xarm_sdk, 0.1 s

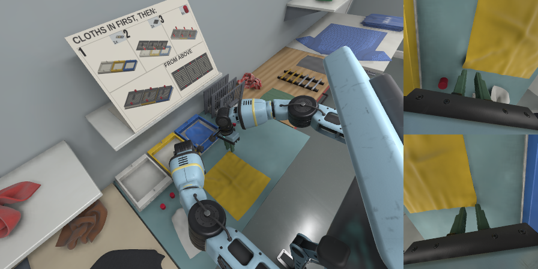R 608 -134 42, -20 -1 -98, 98 0 -20, 21. L 607 107 44, -21 0 -98, -98 -1 21, 19. Base. Camera 279 320 821, 50 -42 -76, -72 -69 -9
right.set_servo_cartesian([608.2, -133.9, 42.0, -168.3, 0.5, 89.9])
right.set_gripper_position(166)
left.set_servo_cartesian([607.2, 106.7, 43.7, 167.8, 0.3, -89.7])
left.set_gripper_position(146)
base.move(0.0, 0.0, 0.0)

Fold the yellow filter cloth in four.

right.set_servo_cartesian([604.9, -134.5, 56.1, -170.3, 0.5, 89.9])
right.set_gripper_position(197)
left.set_servo_cartesian([603.5, 108.1, 57.8, 169.9, 0.2, -89.2])
left.set_gripper_position(192)
base.move(0.1, -0.1, 0.0)
